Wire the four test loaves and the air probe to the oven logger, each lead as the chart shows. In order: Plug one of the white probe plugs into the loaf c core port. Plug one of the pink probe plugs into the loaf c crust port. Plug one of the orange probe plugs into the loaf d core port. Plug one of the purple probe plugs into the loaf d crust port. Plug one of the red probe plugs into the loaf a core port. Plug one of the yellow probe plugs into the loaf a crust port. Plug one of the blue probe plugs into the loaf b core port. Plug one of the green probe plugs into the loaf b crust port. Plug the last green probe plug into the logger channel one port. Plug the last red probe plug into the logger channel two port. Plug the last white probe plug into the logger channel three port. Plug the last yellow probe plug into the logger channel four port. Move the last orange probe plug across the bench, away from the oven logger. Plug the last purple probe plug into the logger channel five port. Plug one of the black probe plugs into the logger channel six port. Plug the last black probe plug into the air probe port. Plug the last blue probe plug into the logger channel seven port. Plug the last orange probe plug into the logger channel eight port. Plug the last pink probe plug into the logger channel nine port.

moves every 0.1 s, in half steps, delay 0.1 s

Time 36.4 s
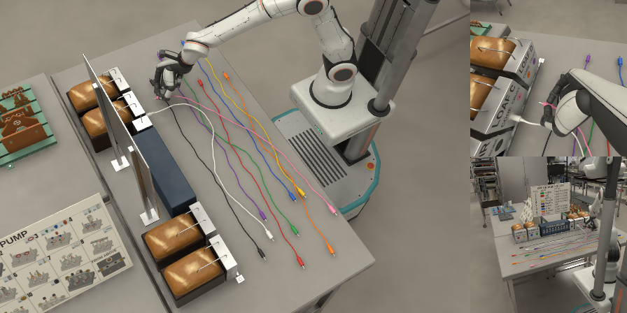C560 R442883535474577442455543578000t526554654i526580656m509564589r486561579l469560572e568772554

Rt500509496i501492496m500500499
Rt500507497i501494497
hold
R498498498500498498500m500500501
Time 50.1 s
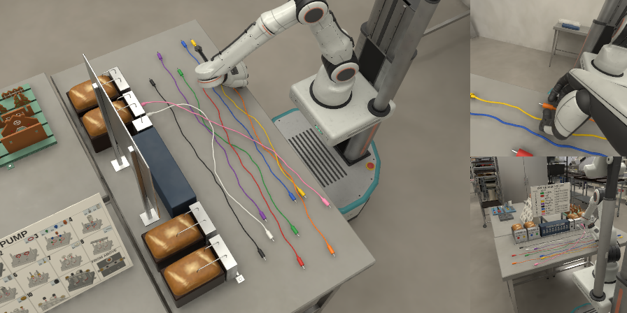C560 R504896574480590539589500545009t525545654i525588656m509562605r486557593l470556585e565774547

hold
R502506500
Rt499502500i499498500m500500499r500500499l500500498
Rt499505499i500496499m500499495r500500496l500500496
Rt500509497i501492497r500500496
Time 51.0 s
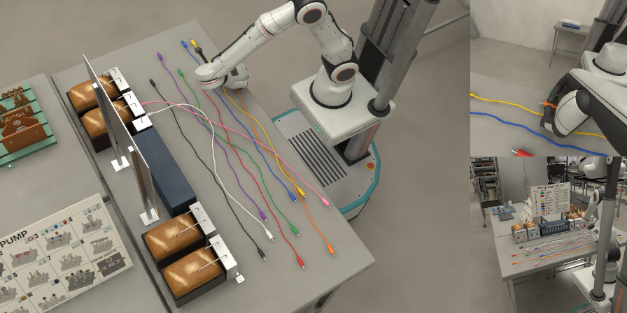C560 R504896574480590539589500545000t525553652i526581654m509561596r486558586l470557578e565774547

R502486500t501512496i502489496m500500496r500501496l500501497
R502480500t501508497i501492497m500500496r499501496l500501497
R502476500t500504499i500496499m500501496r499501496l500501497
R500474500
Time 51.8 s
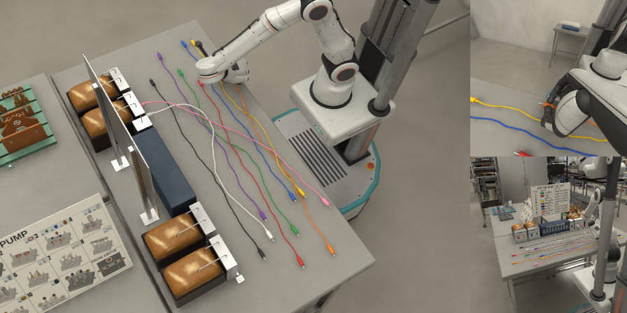C560 R504889574480590539589500545000t525553654i526580656m509564589r486560579l469559572e570771548

hold
hold
Rr500501500
R500488500
R498468498500498500500
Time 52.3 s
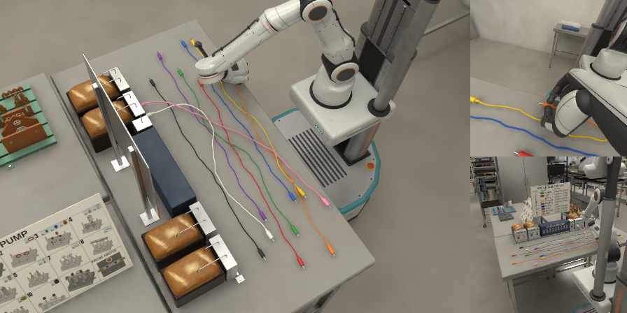C560 R504888574480590539589500545000t525553654i526580656m509564589r486561579l469560572e570771548

R482458496498492502500
R460464491494480504500
R446476487492472504500
R444486487490468504500i501494497
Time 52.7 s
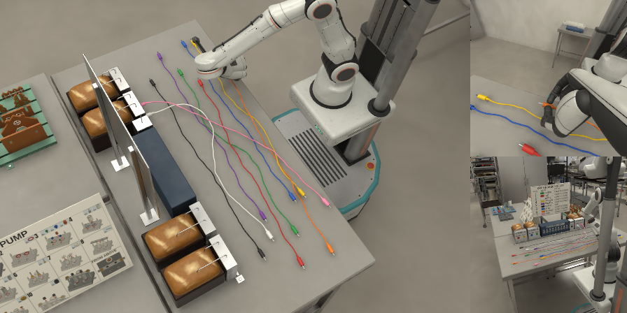C560 R496881572474591532583504556000t525553654i526580656m509564589r486561579l469560572e573770548

R446492487490466506500
R452496489490466508500t501508496i502493496
R456498491490466508500t501510495i502491495
R458500491490466506500t501511495i502490495
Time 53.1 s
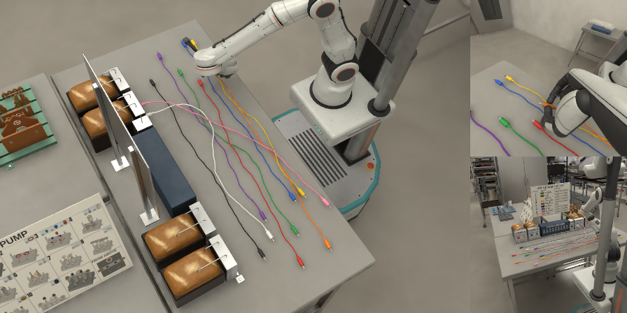C560 R484880568464592518566511575000t525553654i526580656m509564589r486561579l469560572e576768549

R458498491490464506500t501513494i502488494
R458498493490464508500t501514493i502487493
R460498495490466508500
R462498495490466506500t502515493i503486493
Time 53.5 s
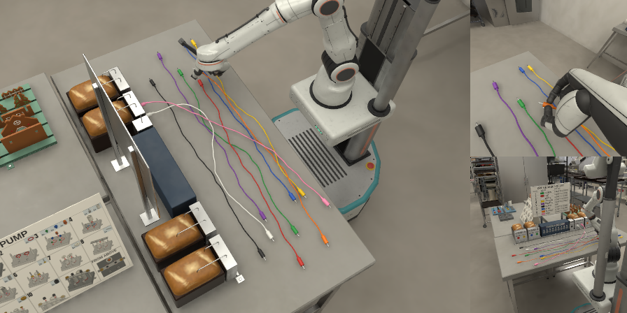C560 R474880565458591501543519588000t525554654i526580656m509564589r486561579l469560572e579767551

R460496493490466506500
R460498495490466508500
R458500493488466508500
R460500493488466506500
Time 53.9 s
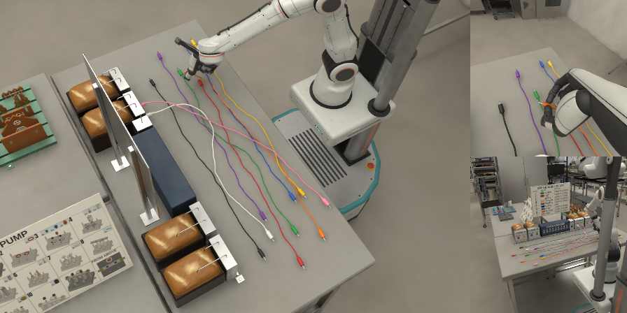C560 R465880563456589485521526594000t525554655i528580657m509564589r486561579l469560572e580766553

R458498493490466506500
R456498495490466506500
R454500493490466506500
R452500491488466508500
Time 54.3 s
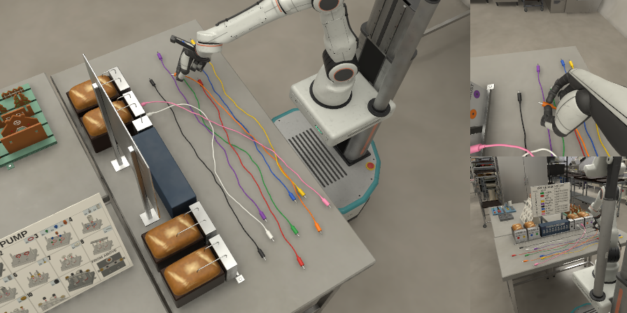C560 R454880560460585465492535594000t525554655i528580657m509564589r486561579l469560572e578767555

R450500491488466508500
R448500491490466508500
R442502487490468508500
R438506483490468506500
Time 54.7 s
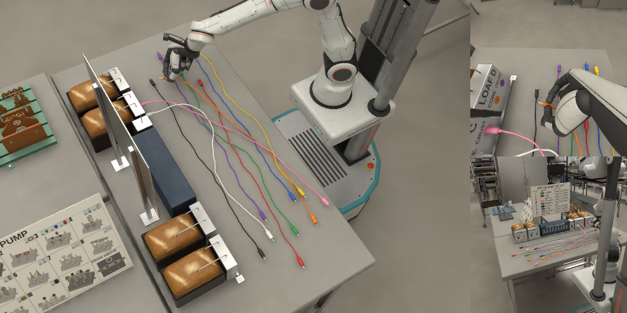C560 R444881557467581451470540587000t525554655i528580657m509564589r486561579l469560572e570771558

R446508483492474506500
R456510483494484506500
R472508487496492504500
R490504494
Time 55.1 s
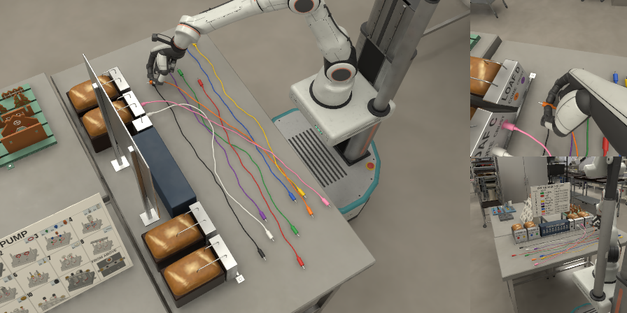C560 R433883553474578443455543578000t525554655i528580657m509564589r486561579l469560572e561776559

hold
Rt502513493i500487493
Rt501508495i499491495m500500499
Rt502506497i500493497
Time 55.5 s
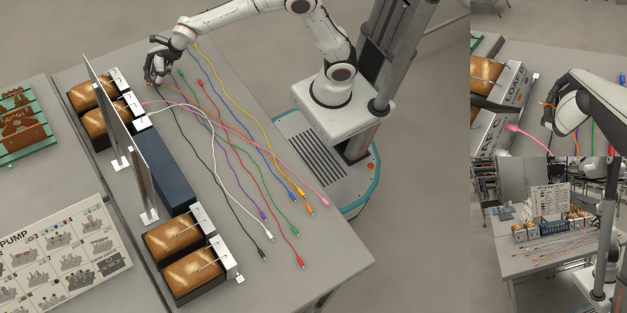C560 R432883552473577442454543578000t525554654i526580656m509564589r486561579l469560572e561776559

Ri501494497
hold
Rt501507497m500500501
hold
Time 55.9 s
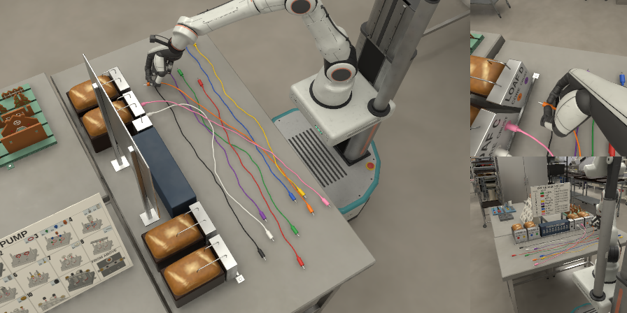C560 R432883552473577442455543578000t526554655i526580656m509564588r486561579l469560572e561776559

R502496498
hold
hold
hold
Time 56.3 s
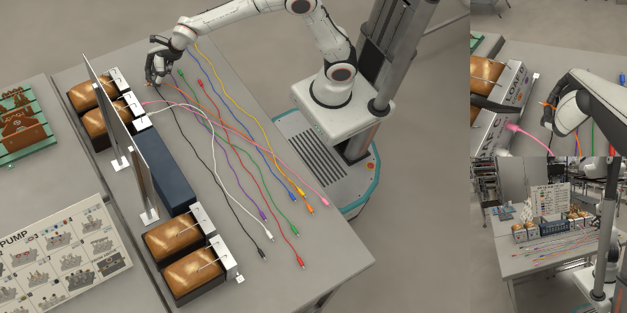C560 R432883552473577442455543578000t526554655i526580656m509564589r486561579l469560572e561776559

hold
R482498490504494490500
R462496481510488482500
R454496477512488482500t501508496i502492496
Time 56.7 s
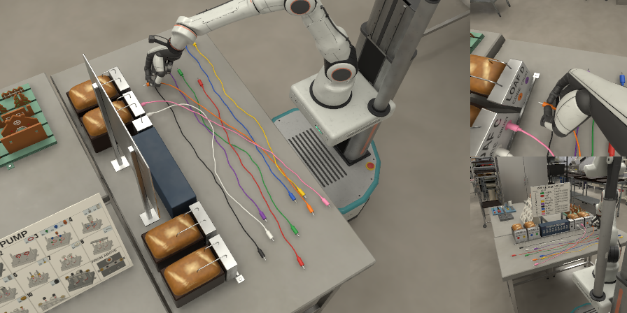C560 R430883551479579443454543578000t526554655i526580656m509564589r486561579l469560572e556779559

R460496477510492486500t501510495i502491495
R470496483506496492500t501511494i502490494
R480498486t501513493i502488493
R486498490t501514493i502487493
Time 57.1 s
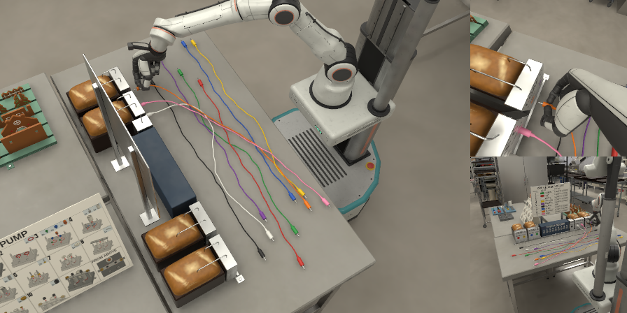C560 R422883547490584448455543578000t525554654i526580656m509564589r486561579l469560572e547787556

R490496492498500502500t502515492i503486492
R492496496t501511495i502490495m500500499
R494498496t501507497i501494497
R494498496
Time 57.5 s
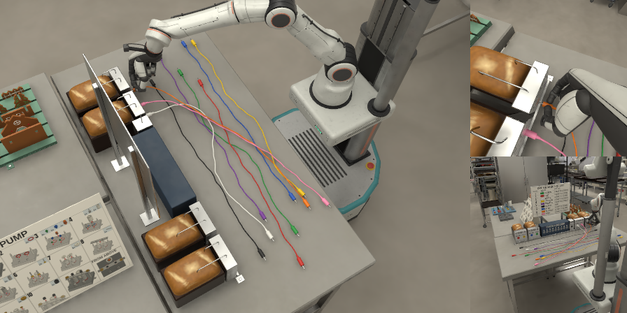C560 R419883545489584447454543578000t525554655i526580656m509564588r486561579l469560572e545788556

R494498494
R494496494t501508496i501492496m500500501
R494498494t502510495i502491495
R494498494t502511494i502489494
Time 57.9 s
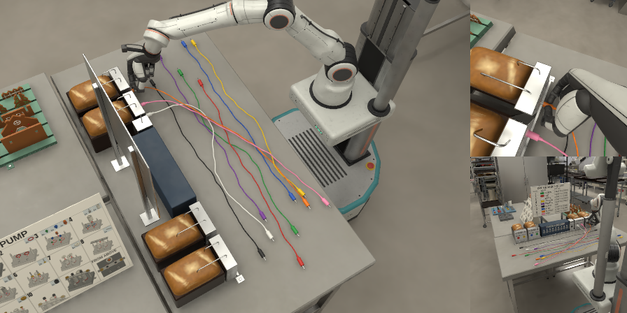C560 R418883544489584447454543578000t525554654i526580656m509564589r486561579l469560572e544789556

Rt502513494i502488494
Rt503514493i503487493
Rt503515492i503486492
R500498498t502511494i502489494
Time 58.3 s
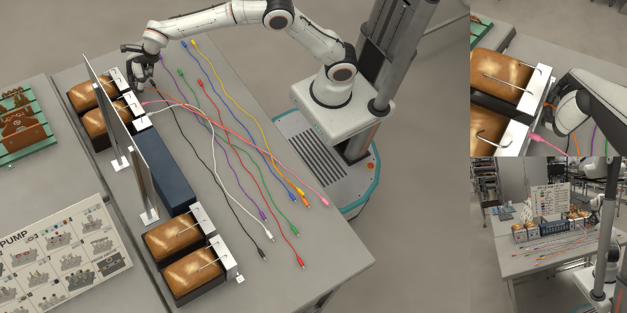C560 R417883544489584447455543578000t525554654i527580656m509564589r486561579l469560572e544790556

R502496498t500504498i500496498
R504498500t500499500i499500500
R512500504498504504500t500498500i500501500
R520504510496508506500t500498500i500502500
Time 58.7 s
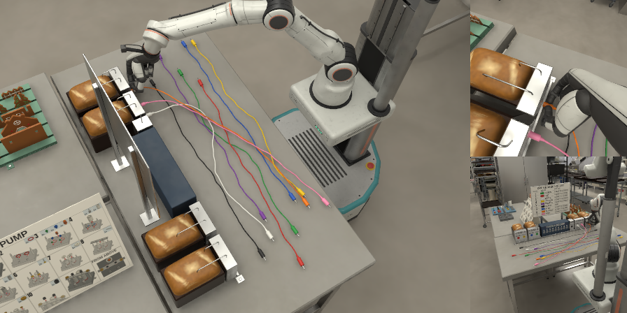C560 R418883544487583446455543578000t525552655i526581656m509564589r486561579l469560572e545788556

R524506510496510508500t500498500i500503500
R522506508496510508500t500495500i499505500m500499502r500499502l500499502
R514502504t499494500m500499508
R506500504500502502500t500496500m500497510r500497508l501497507
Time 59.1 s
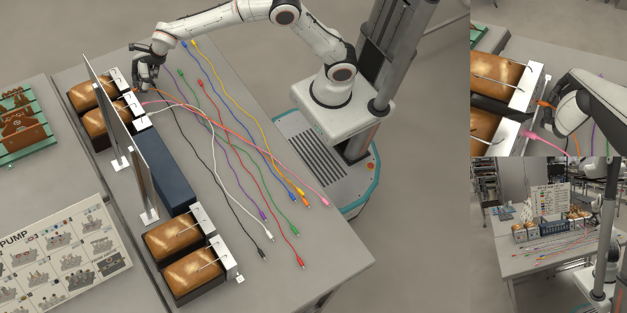C560 R422885546480581445457543579005t525548654i525585656m509563591r486560580l468559573e550784556

R502498502500502500500t500499500m500498510r500498505l501499504
Rm500500503r500496506l501498507
Rm500500503r500497505l501499506
Rm500500503
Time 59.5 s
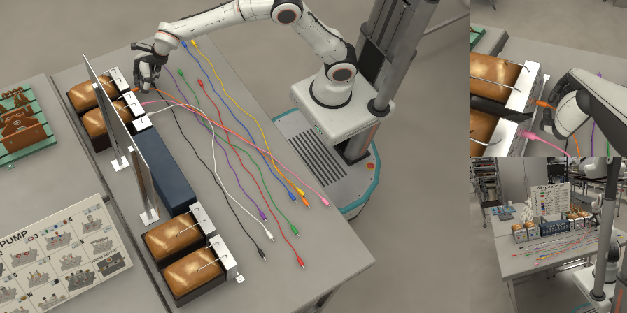C560 R422884546479581445458543580007t524546654i525587657m509561600r486556588l469556580e550784556

Rt500503500i500497500m499501505r500502505l501500503
Rt500505500i501495500r500502503
hold
Rt500503500i501495500m500500501
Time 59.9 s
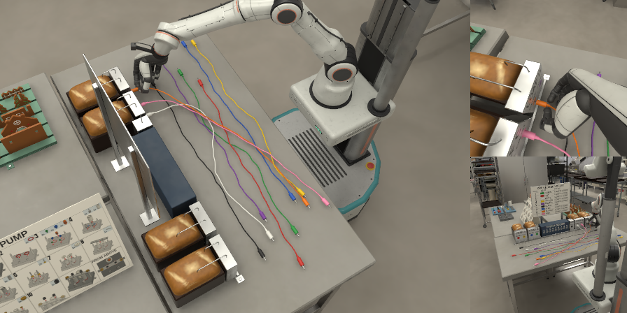C560 R422884546479581445458543580002t524550654i526584657m509562605r486557594l470556585e550784556

Rt500503500i500495500
Ri500495500
Rt500503500i500495500
Rt500499500i500499499
